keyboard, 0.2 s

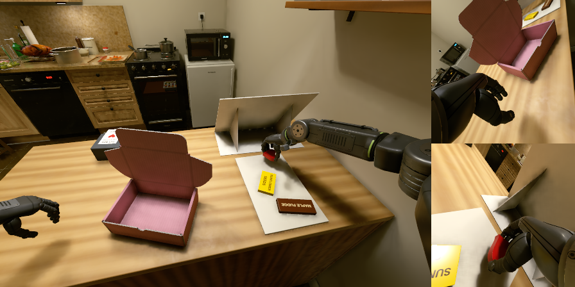R 226 493 535, 0 100 0, -56 0 83, 47, tips 13 5 105, 18 64 105, 3 65 105, -10 65 103, -23 60 92. L -426 431 205, 0 100 0, -52 0 -86, 30, tips 12 -18 104, 18 -61 106, 3 -61 105, -10 -61 103, -23 -63 91. Base. Head -4 39. Camera 1396, 0 63 78, 100 0 0

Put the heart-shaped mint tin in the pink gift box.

R> r35 x15 thumb -2 1 0
